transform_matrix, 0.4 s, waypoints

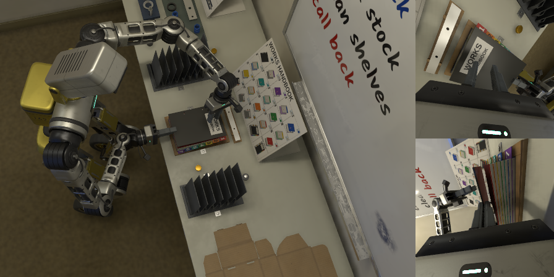R 370 58 70, 91 42 -5, -4 -2 -100, 2. L 523 121 117, -13 -33 -94, -69 -65 32, 29. Base. Camera 501 -643 1916, 1 35 -94, 99 15 6
right matrix: 0.420 -0.040 0.907 0.370 -0.907 -0.025 0.420 0.058 0.006 -0.999 -0.047 0.070; gripper: 0.002
left matrix: 0.712 -0.690 -0.131 0.523 -0.688 -0.648 -0.328 0.121 0.141 0.324 -0.936 0.117; gripper: 0.029
base: 0.000 0.000 0.000

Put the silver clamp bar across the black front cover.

right matrix: 0.413 -0.036 0.910 0.370 -0.911 -0.022 0.413 0.058 0.005 -0.999 -0.042 0.065; gripper: 0.000
left matrix: 0.513 -0.858 0.030 0.575 -0.825 -0.502 -0.259 0.155 0.237 0.108 -0.965 0.091; gripper: 0.034
